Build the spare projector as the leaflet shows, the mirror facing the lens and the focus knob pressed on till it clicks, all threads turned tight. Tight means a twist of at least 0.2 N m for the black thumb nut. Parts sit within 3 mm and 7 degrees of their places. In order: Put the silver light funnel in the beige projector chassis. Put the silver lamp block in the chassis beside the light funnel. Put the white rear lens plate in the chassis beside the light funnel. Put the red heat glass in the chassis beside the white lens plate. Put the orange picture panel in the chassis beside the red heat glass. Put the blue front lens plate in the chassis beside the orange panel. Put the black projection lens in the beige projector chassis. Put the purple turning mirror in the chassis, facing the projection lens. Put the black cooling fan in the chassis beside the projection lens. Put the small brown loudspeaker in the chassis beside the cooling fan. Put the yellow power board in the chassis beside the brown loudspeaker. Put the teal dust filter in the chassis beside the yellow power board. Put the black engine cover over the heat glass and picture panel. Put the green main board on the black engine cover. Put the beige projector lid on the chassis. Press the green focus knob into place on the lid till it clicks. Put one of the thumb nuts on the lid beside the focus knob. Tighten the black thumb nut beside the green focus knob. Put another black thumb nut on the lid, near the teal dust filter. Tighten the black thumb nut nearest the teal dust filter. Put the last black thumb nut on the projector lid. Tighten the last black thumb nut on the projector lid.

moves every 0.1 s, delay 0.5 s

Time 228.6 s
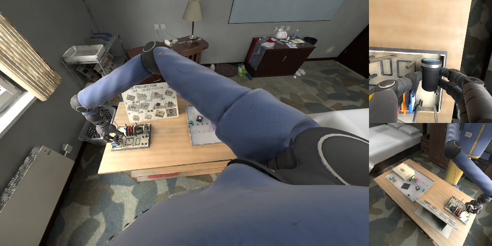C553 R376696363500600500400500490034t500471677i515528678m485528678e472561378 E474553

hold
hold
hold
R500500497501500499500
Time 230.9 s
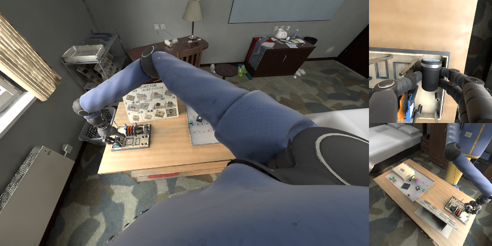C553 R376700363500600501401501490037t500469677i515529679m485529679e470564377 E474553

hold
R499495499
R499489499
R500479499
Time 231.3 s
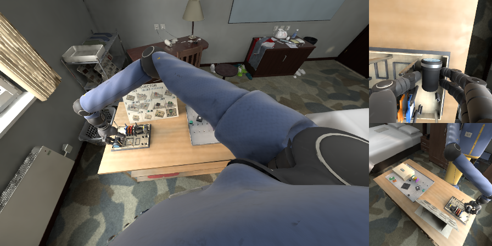C553 R376700362500600501401501490044t500466677i515533679m485533679e470564377 E474553

R501467498e500478503
R503453499500499499500
R507443500500497499500
R520448503500490500500
R540464508500480499500e534467519
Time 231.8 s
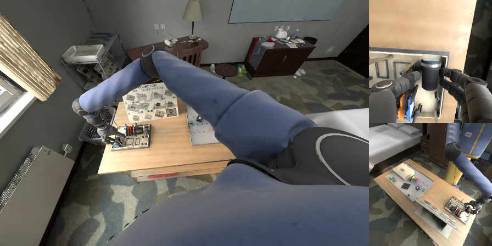C553 R376699362500600501401500490046t500465677i515534679m485534679e471563377 E474553

R557482511499473499500e545472523
R564495512499469499500e550477523
R567503512499468499500e551483521
R566504512499467498500
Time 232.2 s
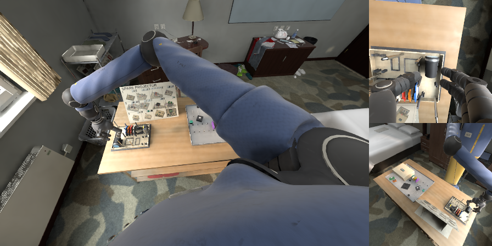C553 R377681362500600502401501488046t500465677i515534679m485534679e474550380 E474553

R566504512499467498500
R565504511499468499500e552487514
R566505511500468499500e553486512
R565504511500468499500e551487509
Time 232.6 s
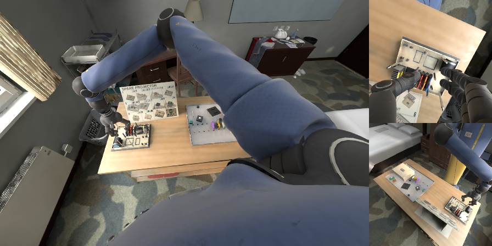C553 R397672366500600502411501455046t500465677i515534679m485534679e491537389 E474553

R565504512499468499500e552489507
R565503512499468499500
R565504511500468499500
R565504511500468499500e555492501
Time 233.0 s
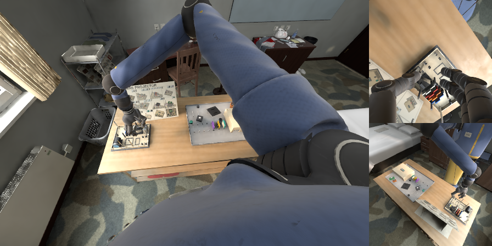C553 R428674372500600501446501416046t500465677i515534679m485534679e519528396 E474553

R565504511500468498500e556491499
R564503511500468499500e557492496
R565503511500468499500e560494494
R565503511500468499500e559494491
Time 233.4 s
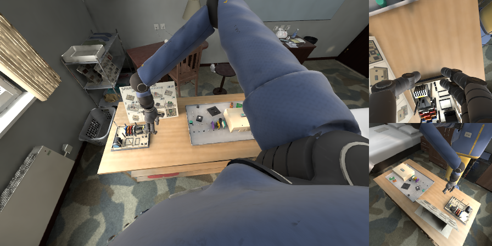C553 R452676376500600501484501401046t500465677i515534679m485534679e536525398 E474553

R565504511500468499500e559496488
R564504511499468499500e559497486
R564503512500468499500e563501483
R563503511500469499500e570510479
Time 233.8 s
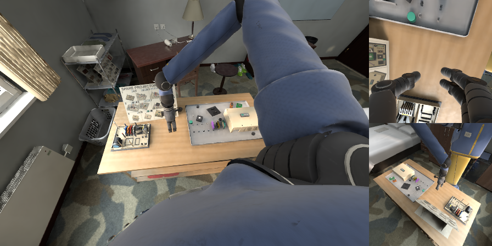C553 R482678381500600501535501406046t500465677i515534679m485534679e565520397 E474553

R562504510500469499500e573520475
R561503510500470499500e572523471
R559503510500471499500e568523468
R554503509500473499500e559522468
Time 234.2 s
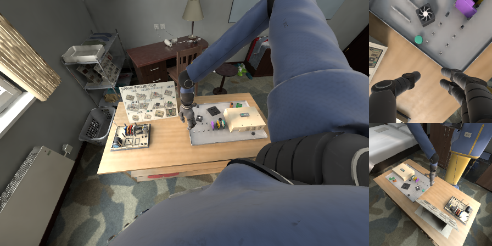C553 R509680387500600500573500432046t500465677i515534679m485534679e591518391 E474553

R546502508500476499500e550520470
R537501506501481499500e541521473
R528501504501486499500e533520477
R518500502500491499500e521517485
